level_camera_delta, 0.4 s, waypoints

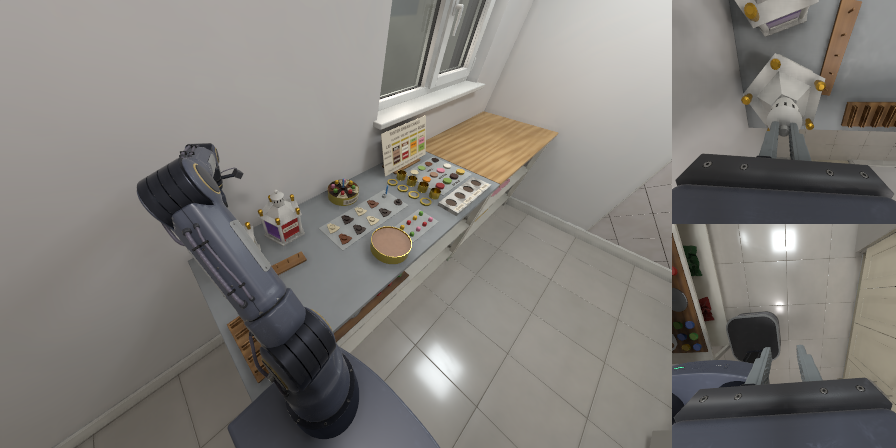R 453 481 -85, 0 100 0, 68 0 -73, 35. L -397 539 552, -11 99 -7, 59 1 -81, 14. Base. Head 47 46. Camera 795, 0 72 69, 100 0 0

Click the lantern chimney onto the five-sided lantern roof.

R500500500500500500500 L500508500500500502486 B500500500 E499500
